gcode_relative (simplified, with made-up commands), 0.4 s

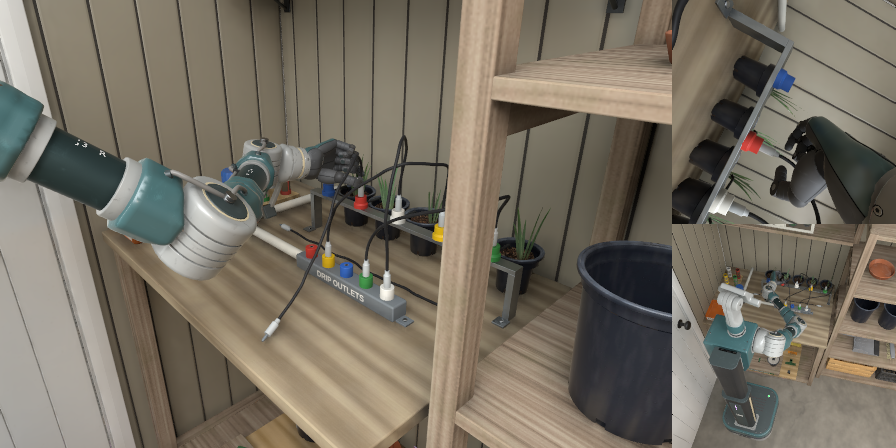R 746 -53 159, 69 -68 -24, 70 71 1, 14, tips 17 27 106, 17 67 108, 7 43 74, -10 40 66, -22 39 60. Base. Camera 113 -748 480, 57 71 -41, 78 -63 -2

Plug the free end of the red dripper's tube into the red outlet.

G91 G1 X-23.9 Y29.4 Z14.6 A2.5 B2.2 C0.0 S13.8
